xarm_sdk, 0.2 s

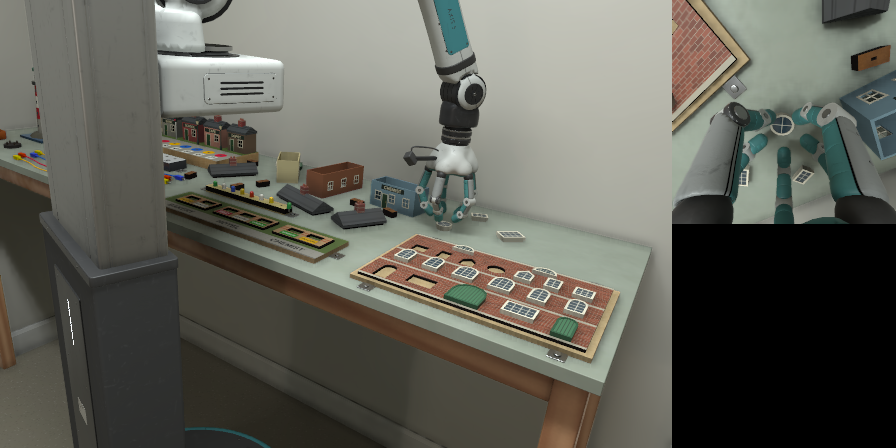R 554 -152 889, 0 1 -100, 97 26 0, 43, tips 0 -29 147, 28 -9 146, 17 24 147, -17 24 146, -28 -10 146. Base. Camera -316 -819 1244, 61 71 -35, 77 -63 6
arm.set_servo_cartesian([554.2, -152.2, 888.6, -180.0, -0.4, 104.8])
arm.set_gripper_position(229)
arm.move_thumb(0.0, -29.2, 146.8)
arm.move_index(28.0, -9.3, 146.2)
arm.move_middle(17.0, 23.7, 146.5)
arm.move_ring(-17.2, 23.9, 146.4)
arm.move_little(-28.0, -9.5, 146.4)
base.move(0.0, 0.0, 0.0)

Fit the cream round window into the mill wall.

arm.set_servo_cartesian([553.7, -154.6, 884.7, -180.0, -0.1, 104.9])
arm.set_gripper_position(232)
arm.move_thumb(0.0, -29.3, 146.9)
arm.move_index(27.7, -9.4, 146.2)
arm.move_middle(17.2, 24.2, 146.7)
arm.move_ring(-17.5, 24.1, 146.6)
arm.move_little(-28.4, -9.8, 146.5)
base.move(0.0, -0.1, 0.0)
